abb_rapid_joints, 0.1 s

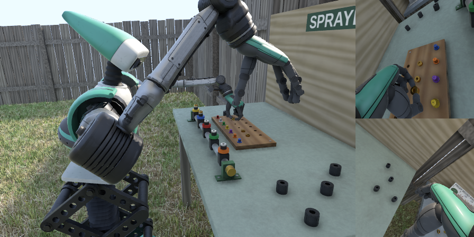R joints 133 80 -75 102 -89 99 -159, 453 -398 356, 1 0 -100, 100 0 1, 96, tips 15 -12 123, 21 106 124, 4 106 125, -13 107 122, -28 104 102. L joints 94 55 -79 72 109 -65 -45, 628 282 70, 1 0 -100, -55 84 0, 7, tips 18 -30 106, 18 -62 108, 6 -44 66, -10 -40 59, -21 -40 53. Torso joints 180. Base. Camera 217 -891 485, 9 95 -31, 99 -11 -5
T_ROB_R: MoveAbsJ [133.1,80.1,-74.5,101.8,-89.2,99.4,-158.5], vmax, fine, tool0;
T_ROB_R: g_MoveTo 96.0;
T_ROB_R: Set_thumb [14.9,-12.1,123.1];
T_ROB_R: Set_index [21.1,105.7,124.2];
T_ROB_R: Set_middle [3.9,106.3,125.3];
T_ROB_R: Set_ring [-12.5,106.7,121.6];
T_ROB_R: Set_little [-28.1,104.4,102.2];
T_ROB_L: MoveAbsJ [94.0,54.8,-78.8,72.0,109.4,-65.1,-45.5], vmax, fine, tool0;
T_ROB_L: g_MoveTo 7.2;
T_ROB_L: Set_thumb [18.2,-30.5,106.4];
T_ROB_L: Set_index [18.3,-61.7,108.0];
T_ROB_L: Set_middle [6.4,-43.6,66.4];
T_ROB_L: Set_ring [-9.7,-40.1,58.8];
T_ROB_L: Set_little [-21.2,-39.8,53.3];
Set_torso [179.7];
Set_base [0.0,0.0,0.0];

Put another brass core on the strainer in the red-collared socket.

T_ROB_R: MoveAbsJ [133.1,80.1,-74.5,101.8,-89.2,99.5,-158.6], vmax, fine, tool0;
T_ROB_R: Set_thumb [14.9,-12.0,123.1];
T_ROB_R: Set_index [21.1,105.6,124.2];
T_ROB_L: MoveAbsJ [97.1,62.2,-80.7,87.3,108.4,-63.8,-36.3], vmax, fine, tool0;
T_ROB_L: g_MoveTo 0.0;
T_ROB_L: Set_thumb [17.9,-32.6,104.7];
T_ROB_L: Set_index [18.9,-57.3,105.6];
T_ROB_L: Set_middle [6.4,-43.6,64.4];
T_ROB_L: Set_ring [-9.8,-40.6,57.6];
T_ROB_L: Set_little [-21.1,-40.6,52.1];
Set_base [0.1,0.1,0.0];
